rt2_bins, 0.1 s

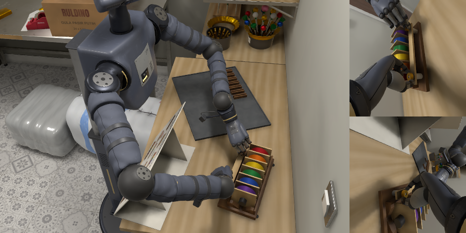R 478 -181 79, 36 28 -89, -62 79 0, 12, tips 15 27 124, 15 64 125, 6 44 74, -10 40 66, -21 39 60. L 500 19 77, 40 17 -90, -38 92 0, 11, tips 16 -30 124, 15 -67 126, 6 -44 74, -10 -40 66, -21 -39 60. Base. Camera 569 -931 1170, -25 67 -69, 95 31 -4

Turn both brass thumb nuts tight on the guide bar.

0 128 128 129 129 128 112 255 128 135 126 129 122 125 128 128 127 128 127 127 128 128 127 128 128 127 127 128 108 255 129 124 127 129 134 127 128 128 127 128 128 128 128 127 127 128 128 128
